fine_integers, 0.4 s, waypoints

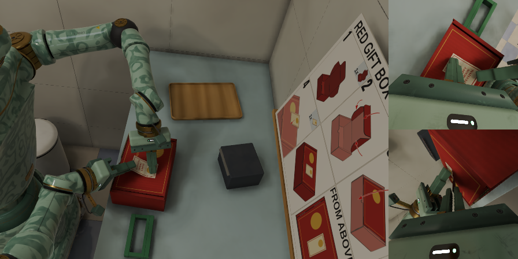R 507 -24 104, 69 64 -32, -42 0 -91, 6. L 570 -14 90, 14 -41 -90, -95 -31 -1, 0. Base. Camera 661 -527 919, 2 63 -77, 99 9 9
50661,-2385,10387,-16280,10130,-3581,629,57005,-1389,8998,22950,-16701,5285,0,0,0,0

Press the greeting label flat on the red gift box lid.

49096,-5594,11055,-16944,8628,-2404,814,56987,-1354,9332,22982,-16705,5234,14,0,4,3
